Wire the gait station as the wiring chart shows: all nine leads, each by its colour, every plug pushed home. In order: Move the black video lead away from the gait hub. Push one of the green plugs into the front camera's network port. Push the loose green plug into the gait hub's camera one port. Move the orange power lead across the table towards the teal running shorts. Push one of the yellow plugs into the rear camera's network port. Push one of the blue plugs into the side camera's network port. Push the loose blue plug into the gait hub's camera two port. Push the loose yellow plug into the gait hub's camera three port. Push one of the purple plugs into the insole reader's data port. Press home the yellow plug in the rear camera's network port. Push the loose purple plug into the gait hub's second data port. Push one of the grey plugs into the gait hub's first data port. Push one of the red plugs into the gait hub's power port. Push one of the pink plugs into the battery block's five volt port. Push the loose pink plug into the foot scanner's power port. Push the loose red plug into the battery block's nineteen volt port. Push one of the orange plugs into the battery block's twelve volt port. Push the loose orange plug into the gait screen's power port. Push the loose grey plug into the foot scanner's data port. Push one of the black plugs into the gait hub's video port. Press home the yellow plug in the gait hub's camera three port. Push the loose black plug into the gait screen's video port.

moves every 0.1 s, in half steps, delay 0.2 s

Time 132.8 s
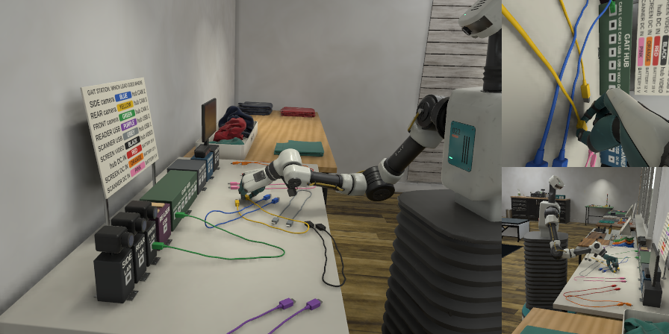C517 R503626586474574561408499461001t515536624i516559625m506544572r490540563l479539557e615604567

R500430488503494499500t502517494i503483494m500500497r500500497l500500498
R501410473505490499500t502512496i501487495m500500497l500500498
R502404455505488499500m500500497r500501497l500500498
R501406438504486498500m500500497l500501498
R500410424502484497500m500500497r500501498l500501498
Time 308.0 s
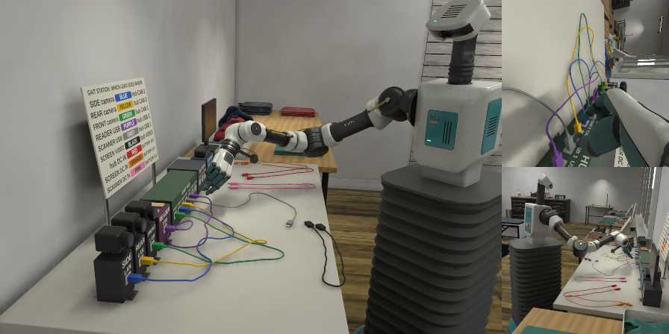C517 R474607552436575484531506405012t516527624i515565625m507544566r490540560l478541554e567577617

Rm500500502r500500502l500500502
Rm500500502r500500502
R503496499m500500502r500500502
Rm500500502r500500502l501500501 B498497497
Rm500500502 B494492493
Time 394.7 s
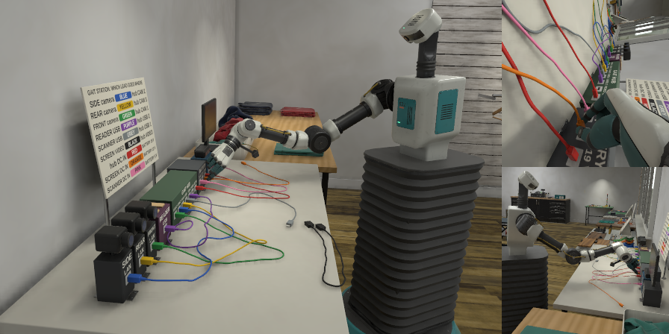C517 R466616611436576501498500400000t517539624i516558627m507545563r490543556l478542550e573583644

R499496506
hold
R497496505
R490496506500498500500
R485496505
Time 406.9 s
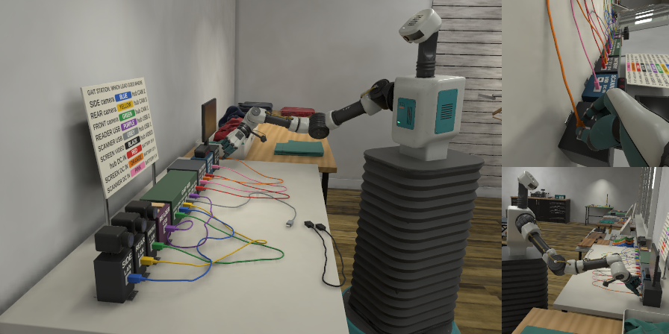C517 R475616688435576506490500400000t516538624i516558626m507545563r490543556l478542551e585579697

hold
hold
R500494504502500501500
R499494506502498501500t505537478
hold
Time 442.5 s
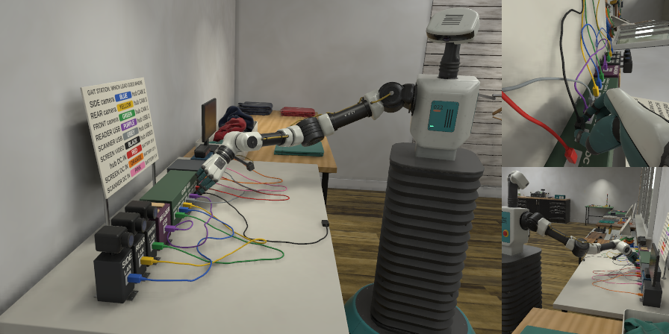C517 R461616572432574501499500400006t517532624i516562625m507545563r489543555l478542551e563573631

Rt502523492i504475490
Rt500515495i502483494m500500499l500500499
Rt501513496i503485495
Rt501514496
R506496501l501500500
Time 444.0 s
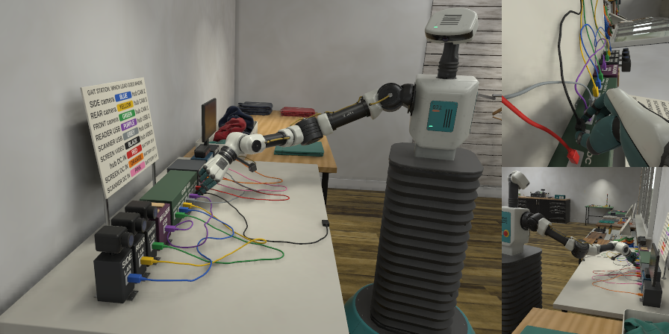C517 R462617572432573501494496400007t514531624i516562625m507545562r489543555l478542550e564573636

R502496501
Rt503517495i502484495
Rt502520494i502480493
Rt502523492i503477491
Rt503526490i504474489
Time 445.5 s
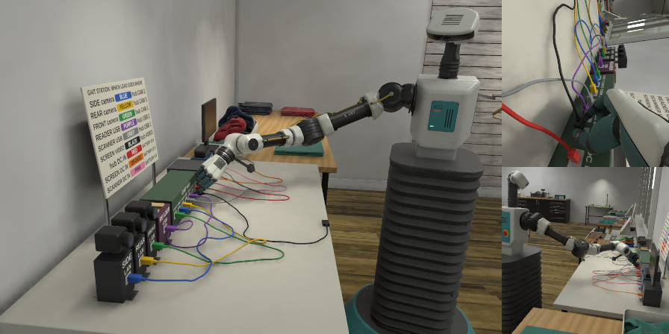C517 R460617572433574499494493400006t521532624i516561625m507545563r489543555l478542551e564574632

R501494505
R512494502
R512496502
R509496500
Rt498523491i504475489
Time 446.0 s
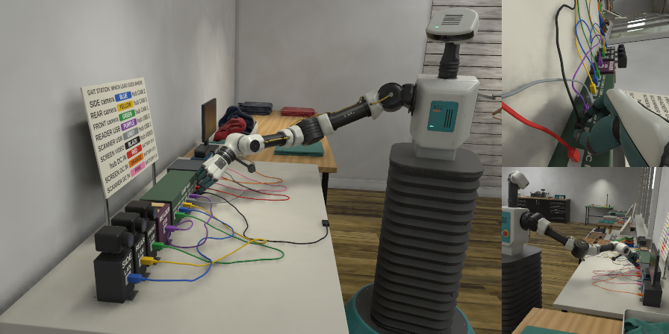C517 R461616573432573500494494400006t518532624i516561625m507545563r489543555l478542551e564573634

Rt497515495i503483494m500500499l500500499
Rt498513496i501485495
Rt505513496l501500500
Rt507514496
hold
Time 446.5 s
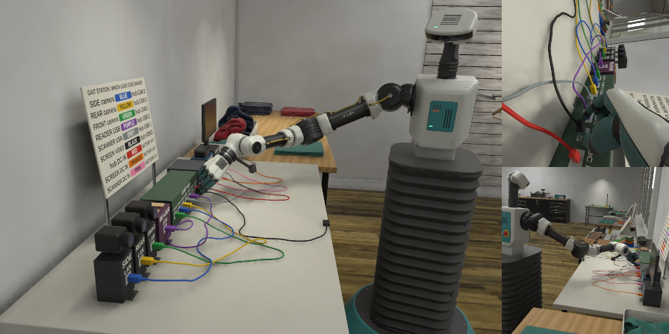C517 R461617572432573500493494400007t510532624i517561626m507545562r489543555l477542550e564573636

hold
hold
hold
hold
hold
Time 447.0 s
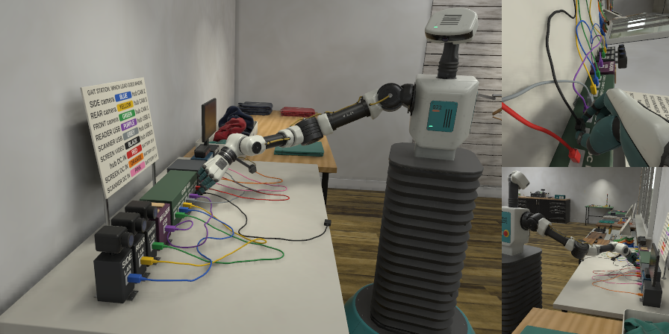C517 R461617572432573500493494400007t514531624i516562626m507545562r489543555l478542550e564573636

R504494505496508500500
R506492506491514500500
R507492504491512500500
R505492503
hold
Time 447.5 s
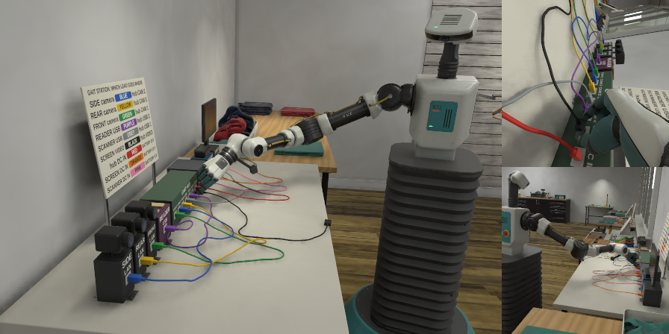C517 R461616573432574501487490401007t514531624i516562626m507545562r489543555l478542550e565574637

hold
Rt504515496m500500501
hold
hold
R503496499
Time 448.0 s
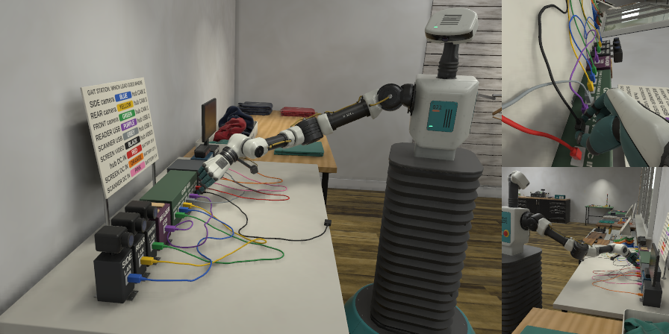C517 R461616573432574501486489402007t515531624i516561626m507545562r489543555l478542550e565574638

R500496500
R495496501
R492496502
R495496504t500516495i502483494
Rt498519493i503480492
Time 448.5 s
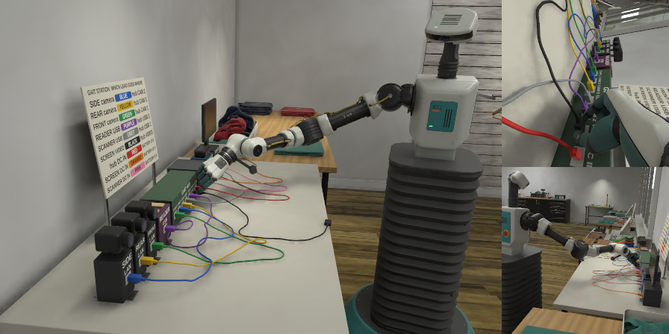C517 R460616573433574501486489402007t519531624i516562626m507545563r489543555l478542550e565574636

Rt497522492i503477491
R500496504t497525490i504474489
R500496504502500501500t498527489i506471487
Rt498528488i506469486
Rt497529487i506468484
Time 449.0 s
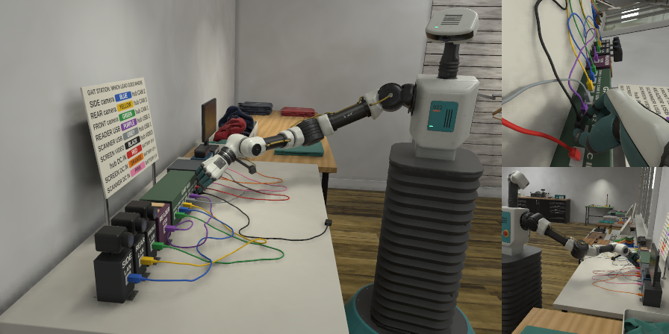C517 R460616573433574501486489402006t520533624i515562626m507545563r489543555l478542550e564574635

hold
hold
R510496503
R520496502
R518496501
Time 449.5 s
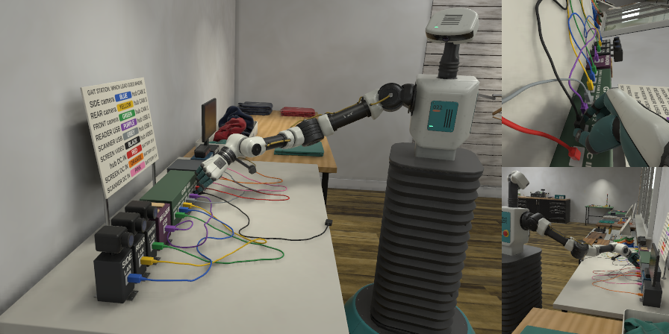C517 R460616573433574501486489402006t519533624i516562626m507545563r489543555l478542550e564574635

R512494500t500522492i504474489
Rt502514496i502482494m500500499
Rt504513497i502484495
Rt504514496
Ri502485495
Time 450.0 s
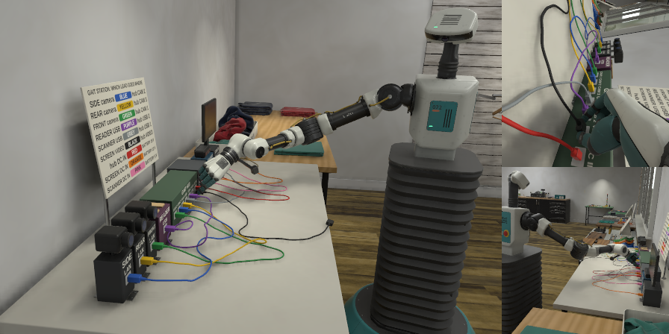C517 R462616573432574501486489402007t512531624i516561626m507545562r489543555l478542550e565574638

hold
hold
hold
hold
hold
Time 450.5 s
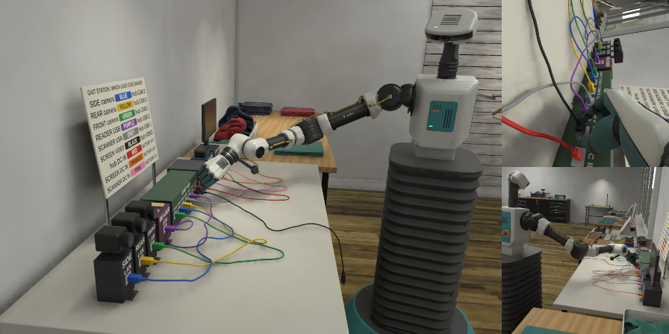C517 R462616573432574501486489402007t513531624i515561626m507545562r489543555l478542550e565574638

hold
hold
Rt503516495m500500501
hold
hold
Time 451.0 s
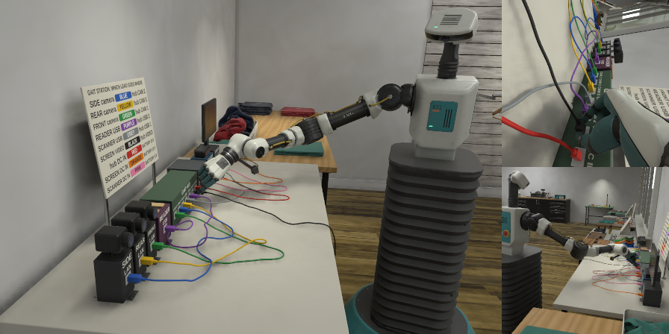C517 R462616573432574501486489402007t514531624i515561626m507545562r489543555l478542550e565574638

hold
hold
hold
hold
hold
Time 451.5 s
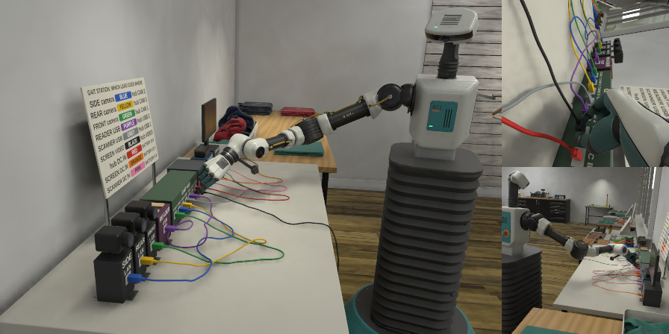C517 R462616573432574501486489402007t514531624i515561626m507545562r489543555l478542550e565574638

hold
hold
hold
hold
hold
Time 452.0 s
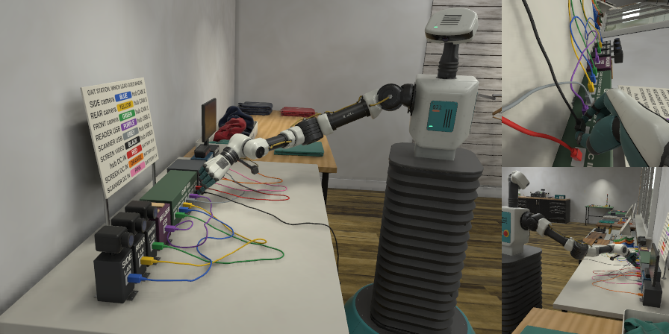C517 R462616573432574501486489402007t514531624i515561626m507545562r489543555l478542550e565574638

hold
hold
R504498498498504496500t503516495i502486495
R501498494497508494500
R500498496
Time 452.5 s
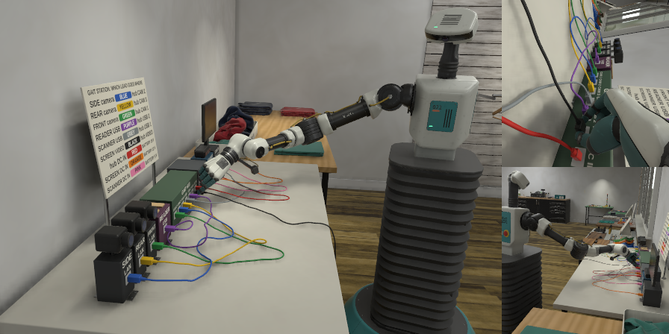C517 R462616573433574501486489402007t514531624i515561626m507545562r489543555l478542550e565574638

R500498500499504497500
R501496503
hold
hold
hold
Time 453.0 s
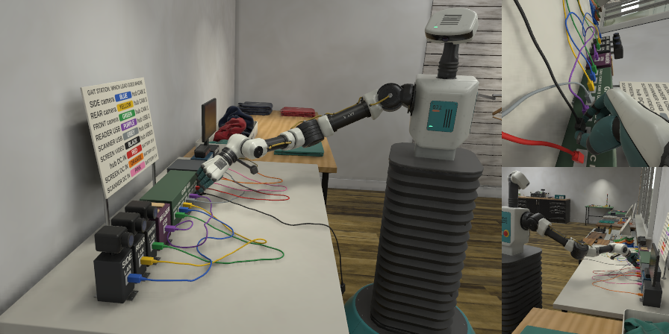C517 R461617572435576503482488402007t516531624i515562626m507545563r489543555l478542550e565575635

hold
hold
R503494502
hold
hold
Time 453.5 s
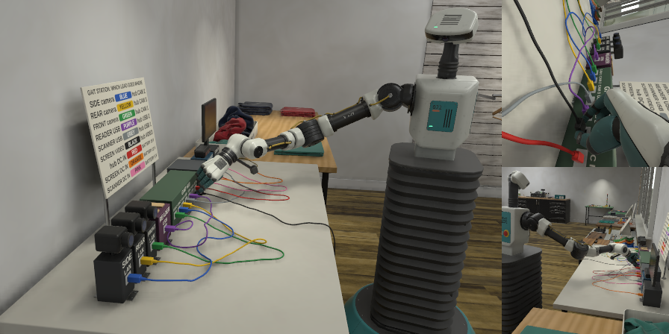C517 R461617572435576503482488402007t516531624i515562626m507545563r489543555l478542550e565575635

hold
hold
hold
hold
hold
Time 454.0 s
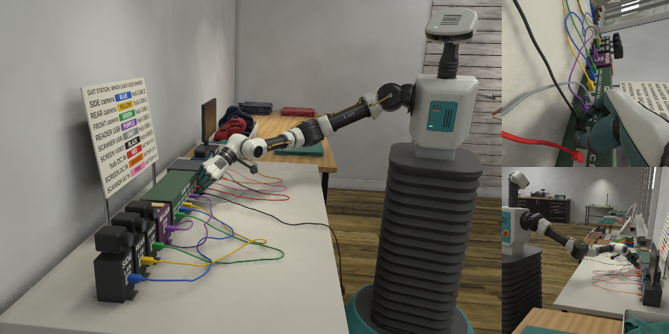C517 R461617572435576503482488402007t516531624i515562626m507545563r489543555l478542550e565575635

hold
hold
hold
hold
hold
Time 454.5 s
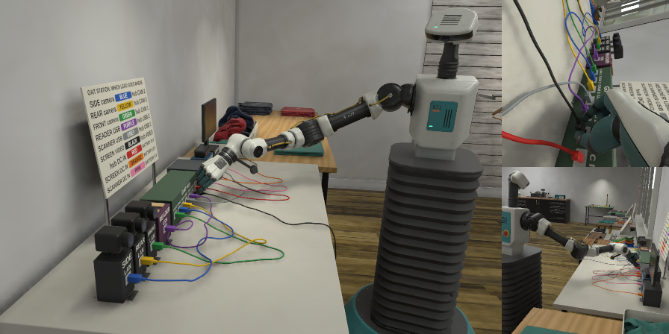C517 R461617572435576503482488402007t516531624i515562626m507545563r489543555l478542550e565575635

hold
hold
hold
hold
hold
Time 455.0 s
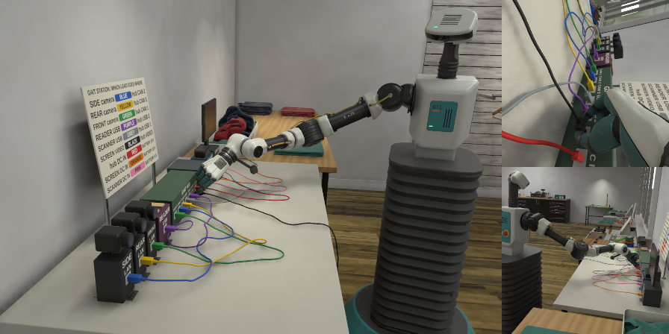C517 R461617572435576503482488402007t516531624i515562626m507545563r489543555l478542550e565575635

hold
hold
hold
hold
Rt501515496i503485495
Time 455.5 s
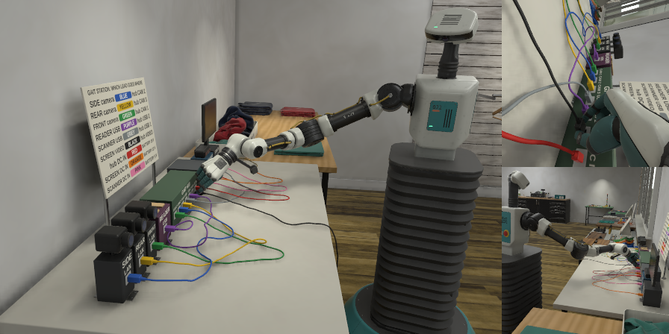C517 R461617572435576503482488402007t516531624i515562626m507545563r489543555l478542550e565575635

hold
hold
R498494499
R494494499
R491496500
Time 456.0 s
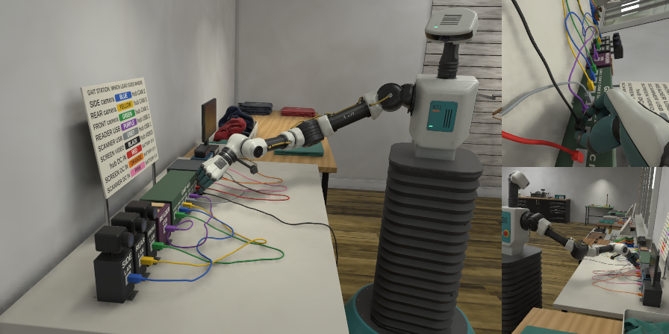C517 R461617572435576503482488402007t515531624i516562626m507545563r489543555l478542550e565575635

R489496503t500519494i502483494
Rt498523492i502480492
Rt498526490i503478491
Rt497529488i504476489
Rt498531486i504475488
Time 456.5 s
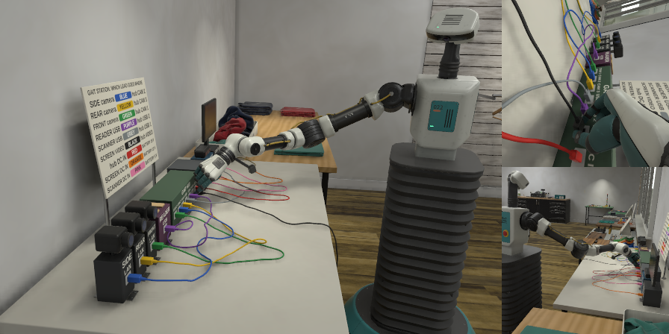C517 R459617572436577503481488402006t519531625i516558625m507545563r489543555l478542550e564575631

Rt498532486i502472486
hold
R513492501t499531486
R533488498501498503500
R557480489506494497500t502530487i505473487
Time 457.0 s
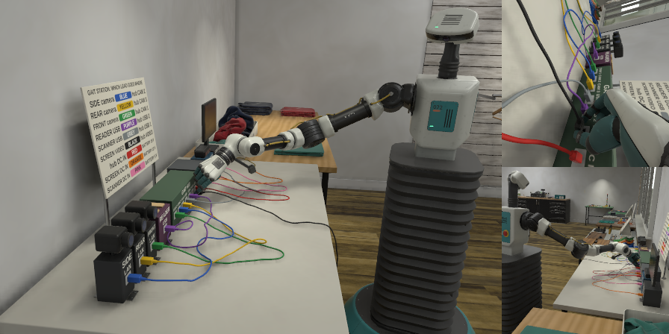C517 R459617572436577503481488402006t517531624i516559625m507545563r489543555l478542550e564575631

R573470477514492492500t503524491i504478491
R585474461517492494500t504527489i504475488
R591490446513494501500t504530487i503471486
R592508440507496504500t508529488
R585518440503498506500t511525490i499474488
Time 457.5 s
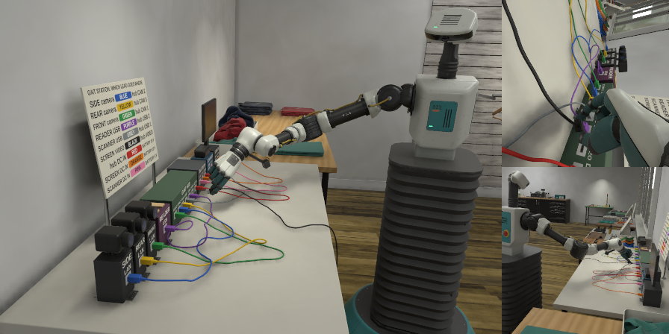C517 R476612566437578507487498401004t510533623i523560626m507545563r489543555l478542550e565572642

R566532453501498505500t512523492i501476490
R547542467500498504500t510515495i501484494m500500499
R528546484t506515495i498485494
R512540495i491484493
R503524499t505515496i498484494
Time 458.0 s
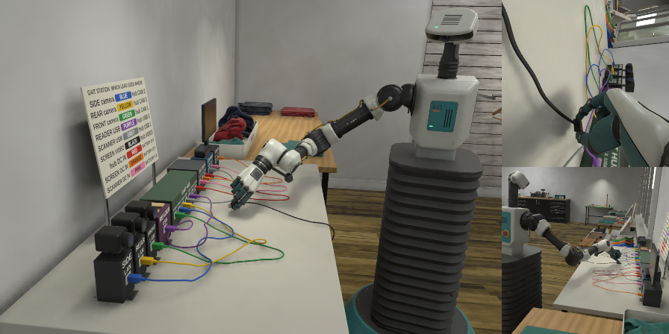C517 R493622553434575508488500401007t516532624i520562626m507545562r489543555l478542550e574588638

Rt502514496i501485495m500500501
Rt501516495
Ri503484495
hold
Rt500509497i501491497
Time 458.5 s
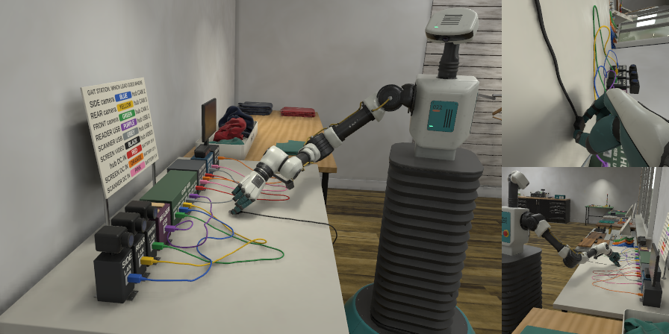C517 R493625553434574507489500401007t519531624i515562626m507545562r489543555l478542550e575590637

R502498501t500501500i500499500
Rt500498500i499502500
Rt501496500i500503500
R502496501t500493500i500506499m500500502r500499502l500499501
R502492501t499492500i500506499m500498504r500499504l500499503
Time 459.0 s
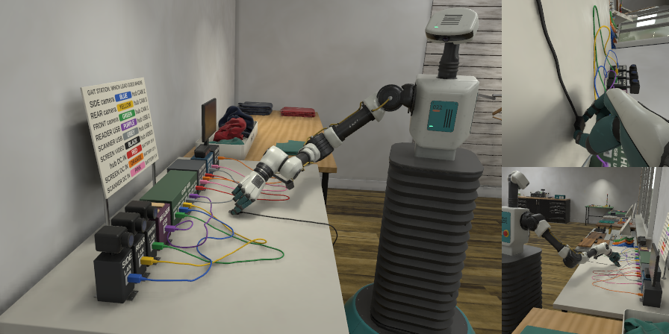C517 R493626553434575507489500401009t518530624i515564626m507545563r489543555l478542550e575590637

R502486501t498493501i500504500m500499508r500498507l501498506
R504476500t498498500i500501500m500498508r500500505l501499504
R507468499t498501500m499500506r500500502
R511468497t499503500m499499503r500500502l501499503
R512474495m500500502
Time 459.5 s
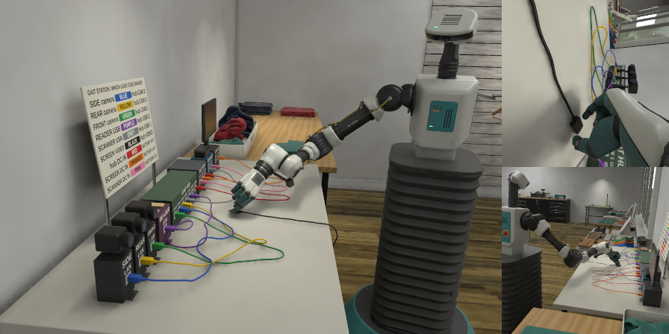C517 R493623553434575507489500401019t516522624i515570626m507543571r490542562l478540556e574589638

R508486498502500501500m500501502
Rr500500502l500500502
hold
hold
Rr500499501
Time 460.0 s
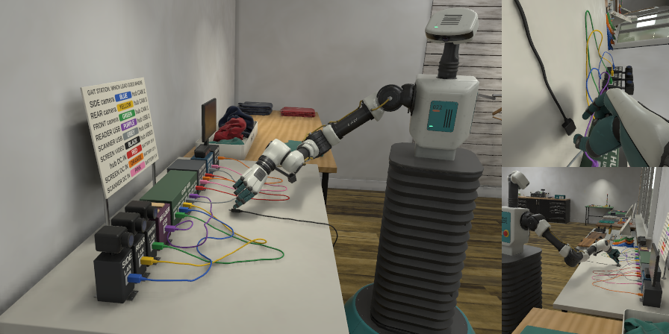C517 R495619553433574508489500401017t515525624i515569625m506544574r490541565l479539559e573587638

hold
hold
hold
hold
hold
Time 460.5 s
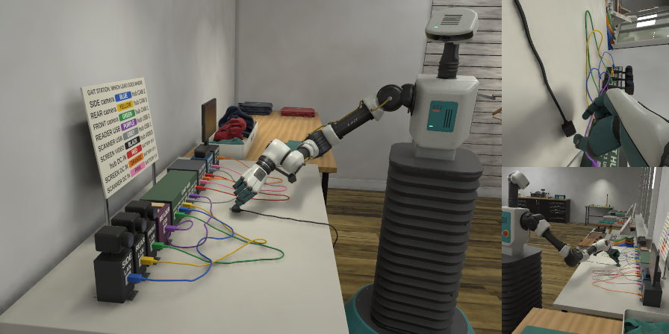C517 R495619553433574508489500401017t515525624i515569625m506544574r490540566l478539560e573587638

hold
hold
hold
hold
hold
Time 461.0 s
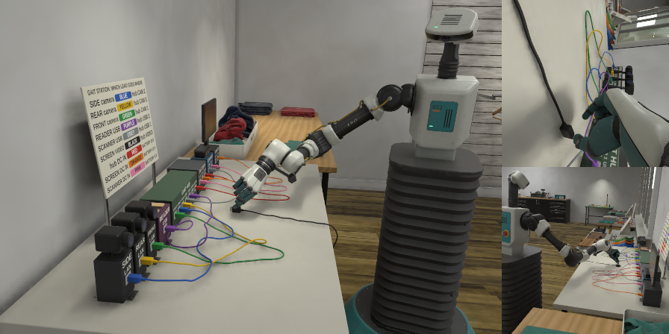C517 R495619553433574508489500401017t515525624i515569625m506544574r490540566l478539560e573587638

hold
R501482503500510500500
R500470504499520502500
R504476505499534502500
R508492507500544500500
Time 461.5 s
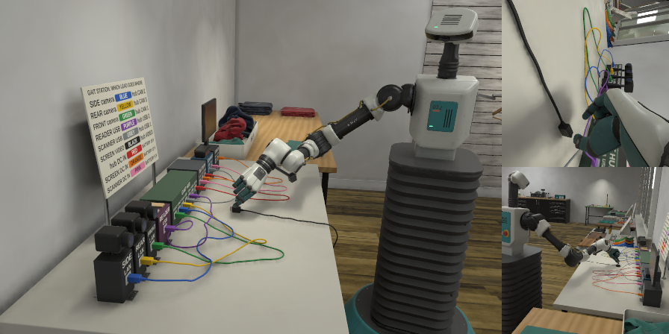C517 R494617553434574512482500402017t515525624i515569625m506544574r490540566l478539560e573588637

R509510505500538500500
R508520502500526500500
R506514501
hold
hold
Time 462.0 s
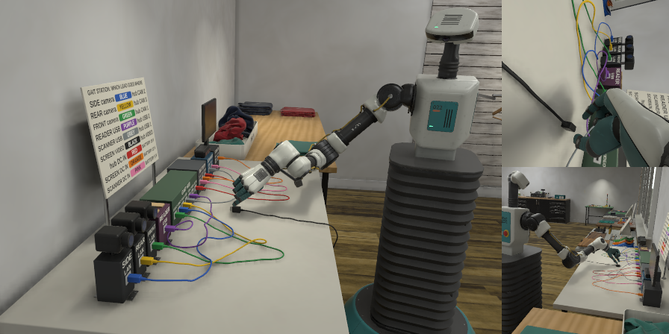C517 R496619555440575529457500410017t515525624i515569625m506544574r490540566l478539560e579595628

R502496501
R502498501500498500500
R502504504500486500500
R501510505502474501500
R503516506500470500500
R504518505500474500500
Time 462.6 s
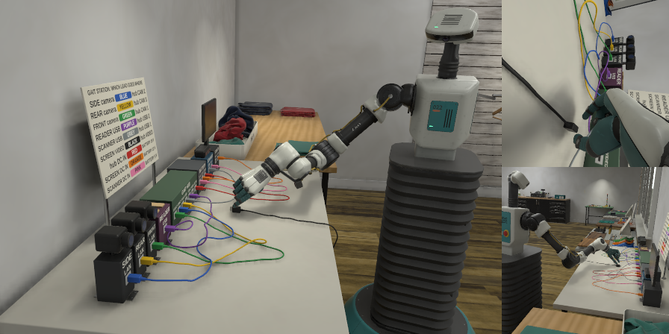C517 R496620555438574525462500407017t515525624i515569625m506544574r490540566l478539560e578594631

R502516504500486500500
R502512501
R503506499
hold
hold
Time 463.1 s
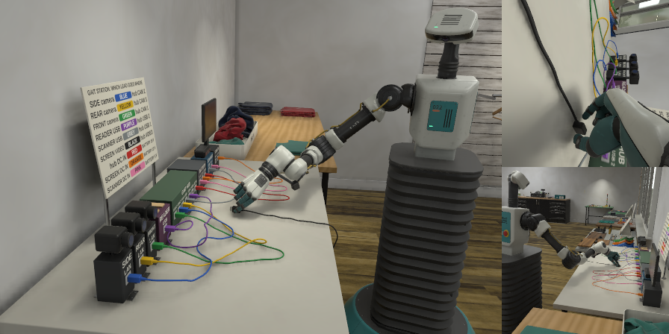C517 R496625555435574516476500403017t515525624i515569625m506544574r490540566l478539560e578593636

hold
R502496501t500505500i500495500
hold
Rt500505500i500495500
Rt500505500i500495500
Ri500495500
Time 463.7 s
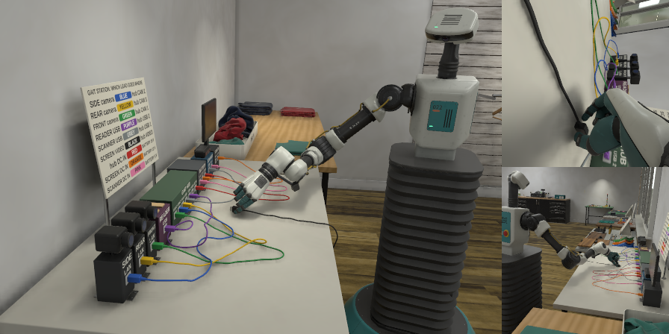C517 R495625555435574516476500403011t515529624i515565625m506544574r490540566l478539560e578593636

Rt499504500i500495500
Rt500505500i501495500
Rt500505500i501495500
Rt500501500
Rt501511496i502488496m500500499r500500499l500500499
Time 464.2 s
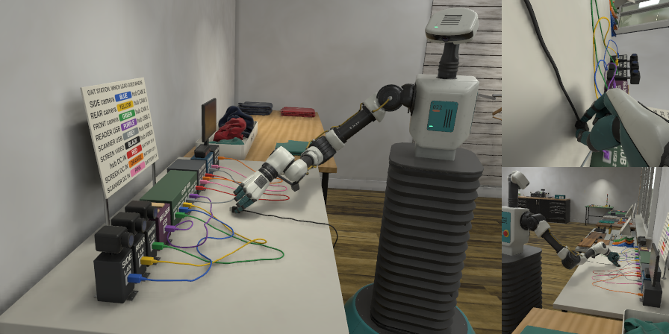C517 R496625555435574516476500403002t515534625i516559626m506544574r490540566l478539560e578593636

R502498501t503523490i504477489m500500497r500500497l501500497
Rt504532484i506470483
R502486501502496497500t504531485m500500497r500500497
R504468500507490492500t504531485m500500497r500500497l501501498
R504458500520486486500i506470485m500500497l501500498
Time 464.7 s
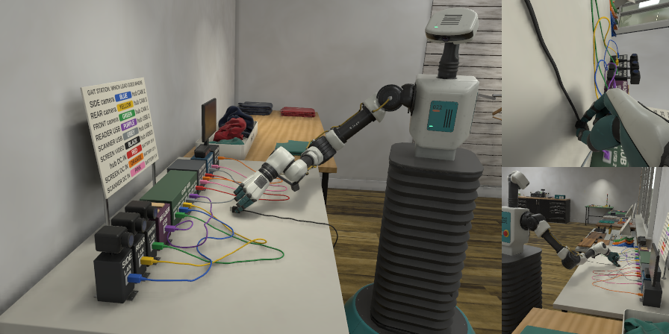C517 R496625555436575516477501403000t515536624i516557625m506544572r490540563l479539557e577592636

R503466499534482480500m500500497r500500497l500500498
R502472497544474475500m500500497r500501497l500500498
R503476495549468470500
R505476496551466471500i506469484m500500497r500501497l500501498
R506476497554462473500
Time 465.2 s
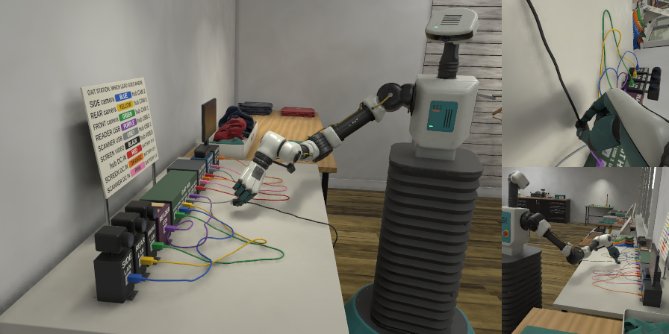C517 R496618555444579527495529404000t515537624i516557626m506544567r490541559l479540554e572588627

R509482496557460477500
R512498495557458484500t505530486m500500497r500501499l500501499
R514512499558456492500
R513518501558454496500
R511524501550460501500
